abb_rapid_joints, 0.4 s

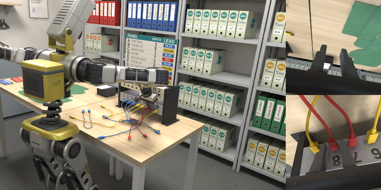R joints 86 51 -107 99 57 -58 71, 536 -267 92, 45 -7 -89, 17 99 0, 26. L joints 73 100 -81 129 75 -54 24, 379 379 185, 49 -9 -87, 18 98 0, 29. Torso joints 442. Base. Camera -805 -940 647, 84 46 -30, 50 -86 7
T_ROB_R: MoveAbsJ [86.2,51.4,-107.3,99.1,57.0,-58.5,71.0], vmax, fine, tool0;
T_ROB_R: g_MoveTo 25.9;
T_ROB_L: MoveAbsJ [72.7,100.3,-81.3,129.1,75.5,-53.5,23.6], vmax, fine, tool0;
T_ROB_L: g_MoveTo 28.8;
Set_torso [442.4];
Set_base [0.0,0.0,0.0];

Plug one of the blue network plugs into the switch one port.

T_ROB_R: MoveAbsJ [89.6,53.4,-105.3,107.3,58.3,-64.1,72.0], vmax, fine, tool0;
T_ROB_R: g_MoveTo 28.9;
